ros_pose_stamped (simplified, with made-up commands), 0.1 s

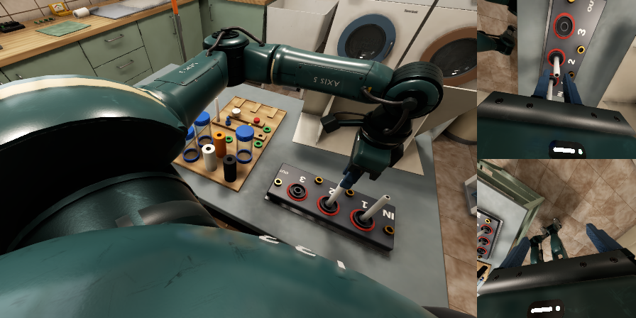R 327 -336 294, 1 -1 -100, -38 -92 1, 110. L 427 99 161, 0 1 -100, 93 36 0, 26. Base. Head 50 49. Camera 80 59 519, 42 50 -76, 76 -65 0
right_pose: {position: {x: 0.3268, y: -0.3357, z: 0.2944}, orientation: {x: 0.981, y: -0.195, z: 0.006, w: 0.004}}
right_gripper: {position: 0.1100}
left_pose: {position: {x: 0.4271, y: 0.0990, z: 0.1613}, orientation: {x: -0.566, y: -0.824, z: -0.004, w: 0.003}}
left_gripper: {position: 0.0264}
base: {forward: 0.0000, left: 0.0000, turn_left: 0.000}
head: {pan: 0.865, tilt: 0.859}

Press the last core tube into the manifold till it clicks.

left_pose: {position: {x: 0.4274, y: 0.1277, z: 0.1886}, orientation: {x: -0.531, y: -0.847, z: -0.003, w: 0.003}}
head: {pan: 0.863, tilt: 0.859}
